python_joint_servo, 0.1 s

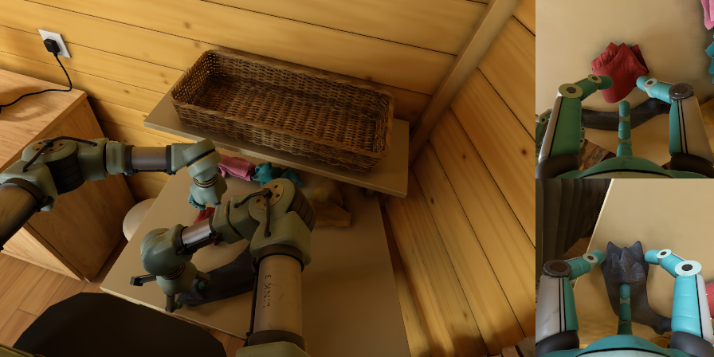R joints 85 -7 -127 102 95 -71 135, 340 56 29, 3 -6 -100, 100 0 3, 64, tips 0 -40 147, 35 20 147, -34 20 146. L joints 74 18 -88 84 -143 99 27, 557 66 111, 12 0 -99, 98 -14 12, 40, tips 0 28 146, 24 -14 146, -24 -14 146. Torso joints 393. Base. Camera 118 -174 874, 60 13 -79, 29 -95 7
right.servo_j([1.481, -0.122, -2.213, 1.777, 1.651, -1.236, 2.351])
right.gripper.move(0.064)
right.move_thumb(0.000, -0.040, 0.147)
right.move_index(0.035, 0.020, 0.147)
right.move_middle(-0.034, 0.020, 0.146)
left.servo_j([1.284, 0.321, -1.529, 1.458, -2.489, 1.737, 0.477])
left.gripper.move(0.040)
left.move_thumb(0.000, 0.028, 0.146)
left.move_index(0.024, -0.014, 0.146)
left.move_middle(-0.024, -0.014, 0.146)
torso.move(0.393)
base.move(0.000, 0.000, 0.000)

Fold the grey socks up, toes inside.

right.servo_j([1.456, -0.123, -2.223, 1.756, 1.630, -1.229, 2.345])
right.move_thumb(0.000, -0.040, 0.146)
right.move_index(0.034, 0.020, 0.147)
left.move_thumb(0.000, 0.028, 0.147)
left.move_index(0.025, -0.014, 0.146)
